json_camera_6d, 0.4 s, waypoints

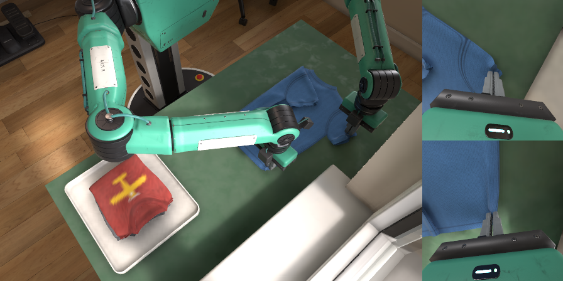R 169 67 914, 4 50 87, 64 65 -41, 4. L 418 -32 962, 3 50 86, 65 65 -40, 2. Base. Camera 846, -3 -50 -87
{"right": {"position": [0.169, 0.067, 0.914], "rotation": [0.766, -0.574, 0.291, 0.642, 0.651, -0.406], "gripper": 0.004}, "left": {"position": [0.418, -0.032, 0.962], "rotation": [0.763, -0.572, 0.302, 0.646, 0.650, -0.401], "gripper": 0.002}, "base": [0.000, 0.000, 0.000]}

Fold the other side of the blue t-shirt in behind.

{"right": {"position": [0.168, 0.067, 0.915], "rotation": [0.766, -0.573, 0.293, 0.641, 0.639, -0.425], "gripper": 0.005}, "left": {"position": [0.416, -0.037, 0.957], "rotation": [0.763, -0.571, 0.303, 0.645, 0.638, -0.422], "gripper": 0.006}, "base": [0.000, 0.000, 0.000]}
